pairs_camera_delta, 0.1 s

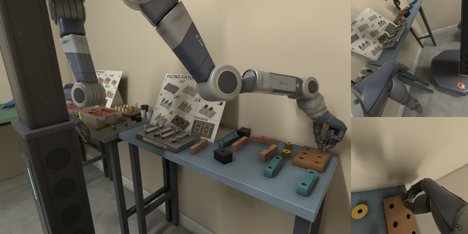R 515 98 736, 4 95 30, 100 -5 2, 3, tips 15 39 125, 24 56 126, 7 56 126, -10 40 60, -21 41 54. L -463 106 961, 4 95 30, -100 4 1, 96, tips 15 12 123, 21 -106 124, 4 -106 125, -13 -107 122, -28 -104 102. Base. Camera 1203, -4 -95 -30

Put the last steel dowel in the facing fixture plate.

R: position x=-1 y=-3 z=-1 grip=-3 thumb thumb_x=+1 thumb_y=+9 thumb_z=-3 index index_x=-2 index_y=-6 index_z=-2 middle middle_x=+0 middle_y=-5 middle_z=-2 ring ring_x=+0 ring_y=+0 ring_z=-3 little little_x=+0 little_y=+0 little_z=-2 | L: position x=+0 y=+0 z=+0
